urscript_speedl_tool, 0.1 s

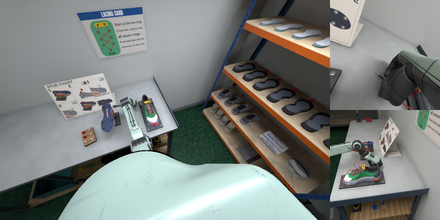R -310 822 612, -8 100 -1, -2 1 100, 3, tips 22 40 129, 24 73 130, 8 52 90, -13 49 79. Base. Camera 822, 0 81 59, 100 0 0

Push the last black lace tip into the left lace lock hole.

speedl(in_tool([0.000, 0.000, 0.000, 0.00, 0.00, 0.00]), a=5)
rq_move(248)
set_thumb([0.000, 0.000, 0.000])
set_index([0.000, 0.000, 0.000])
set_middle([0.000, 0.000, 0.000])
set_ring([0.000, 0.000, 0.000])
set_base([0.000, 0.000, 0.00])
